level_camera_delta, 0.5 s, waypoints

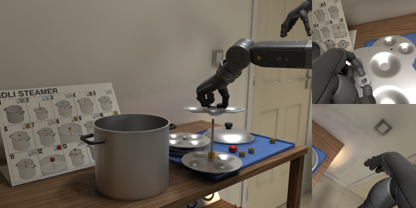R 601 -56 1363, 0 100 0, -64 0 77, 96, tips 15 -12 123, 21 106 124, 4 106 125, -13 107 122, -28 104 102. L 184 195 967, 18 94 29, 85 0 -52, 9, tips 20 -29 107, 19 -62 109, 7 -45 63, -10 -42 56, -22 -42 51. Base. Camera 403, 0 18 98, 100 0 0

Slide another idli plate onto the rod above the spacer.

R500500500 L498589499500520500491t500484492i503517489r500500500l501501501 B500500500
